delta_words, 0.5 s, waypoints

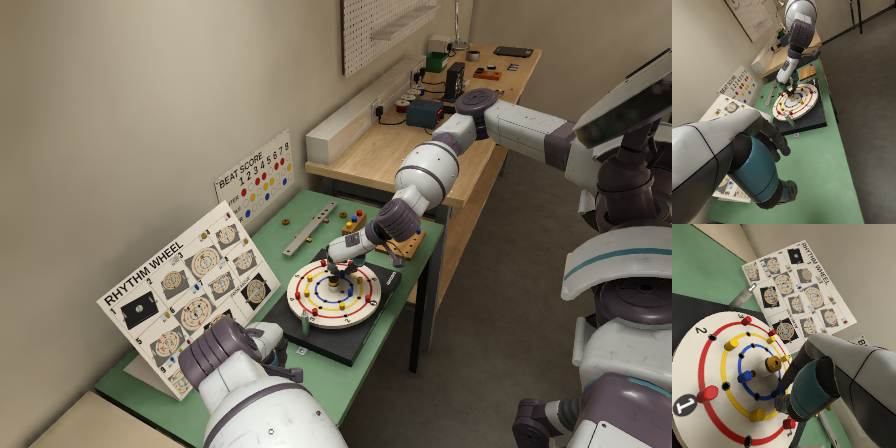R -12 835 910, -11 93 34, -99 -10 -6, 1, tips 22 42 153, 24 73 155, 9 55 83. L -146 708 482, -1 100 0, -5 0 -100, 42, tips 22 -27 153, 34 -89 154, 9 -89 154. Base. Camera 923, -2 60 80, 100 4 0

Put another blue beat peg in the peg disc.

R right 1 down 6 tipaway 0 close 1t501504499i501496499m500500499 L right 0 tipaway 0 open 1t500500500i500500500m500499500 B500500500
